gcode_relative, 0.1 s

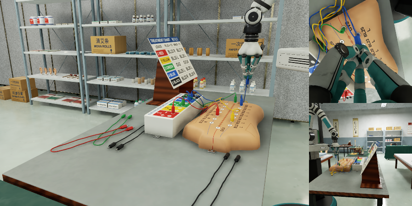R 282 249 203, 1 -1 -100, -83 56 -1, 1, tips 0 -10 147, 6 -2 150, 5 6 151, -6 5 149, -7 -3 151. Base. Camera -656 1019 395, 91 -31 -27, -32 -95 -1

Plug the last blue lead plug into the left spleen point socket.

G91 G1 X-18.4 Y19.0 Z-0.6 A-0.2 B0.0 C3.1 S0.0
M100 (thumb) 0.0 -1.0 0.5
M100 (index) 2.0 -1.0 1.0
M100 (middle) 1.0 1.5 1.0
M100 (ring) -1.0 1.5 1.0
M100 (little) -2.0 -0.5 1.0
